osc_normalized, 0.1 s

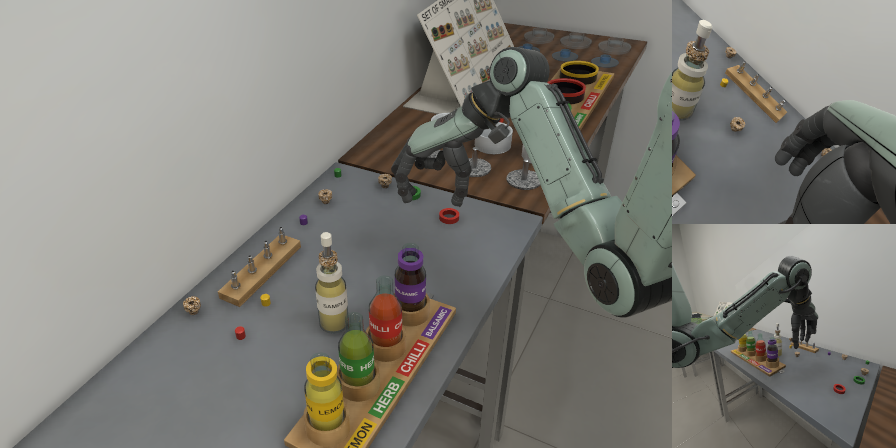R 500 -96 171, 0 1 -100, 93 37 0, 67, tips 19 13 149, 31 99 150, 9 98 150, -13 48 80. Base. Camera -27 702 810, 56 -58 -59, -75 -66 -6

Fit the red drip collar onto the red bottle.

[0.045, -0.118, -0.062, 0.002, 0.002, -0.040, -0.17, 0.000, 0.000, 0.000, 0.000, 0.000, 0.000, 0.000, 0.000, 0.000, 0.000, 0.000, 0.000, 0.000, 0.000, 0.000]
